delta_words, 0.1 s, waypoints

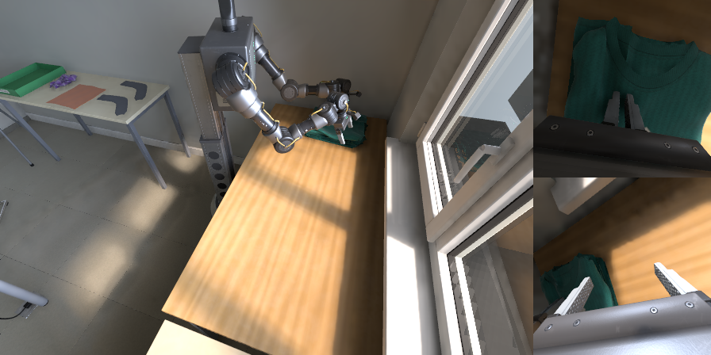R 382 787 988, 39 92 0, -48 21 -85, 108. L 462 882 1270, 28 95 -10, -34 1 -94, 11. Base. Camera 963, -3 75 66, 100 3 0

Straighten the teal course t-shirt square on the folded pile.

R right 1 up 1 away 1 tipaway 1 L down 8 tipaway 0 B500500500
